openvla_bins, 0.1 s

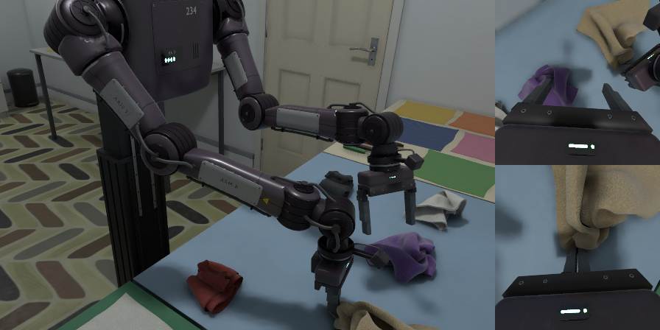R 179 290 840, 5 92 39, -47 37 -80, 3. L 308 128 880, 11 98 14, -95 15 -27, 100. Base. Camera 1425, 2 -90 -45

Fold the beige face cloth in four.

127 125 128 127 130 128 13 128 128 128 128 128 128 233 128 128 128
